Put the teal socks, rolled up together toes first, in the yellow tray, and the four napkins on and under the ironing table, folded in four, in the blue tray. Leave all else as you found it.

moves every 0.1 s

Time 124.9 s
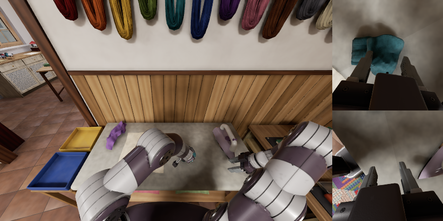C538 R591664327456587524547500588050e586556287 L533674350524586545547530417063e488567293

L499513497
L498512497500500501500
L497512497
L498512497
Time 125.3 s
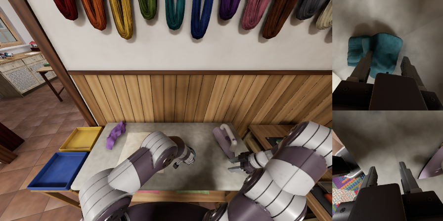C538 R591664327456587524547500588050e586555287 L533679350523587545546531417064e490571293

L498511497
L498508497500500501500
hold
L498502497500500500500
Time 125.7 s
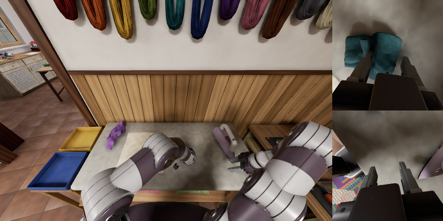C538 R591664327456587524547500588050e586555287 L533681350522587545546531417064e491574294

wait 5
L498502498
hold
L498502498
L498503498
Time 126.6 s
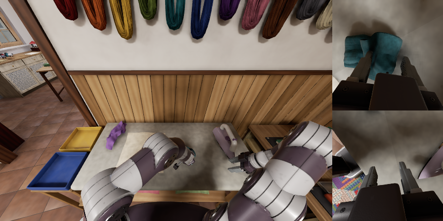C538 R591664327456587524547500588050e586555287 L534681350522587545546531417064e491574294

hold
L498503498
hold
L497502498500500500497
